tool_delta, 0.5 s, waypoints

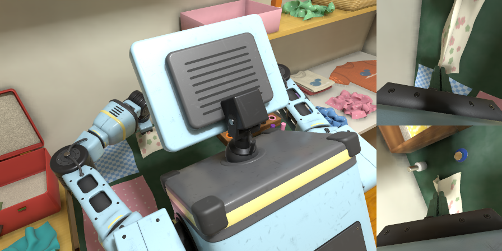R -72 652 869, -19 91 36, 41 40 -82, 2. L -238 650 788, -18 91 36, 42 41 -81, 2. Base. Camera 762, -4 63 78, 100 7 0

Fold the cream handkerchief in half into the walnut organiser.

R500511482514500500498 L500511482514501500498 B500500500
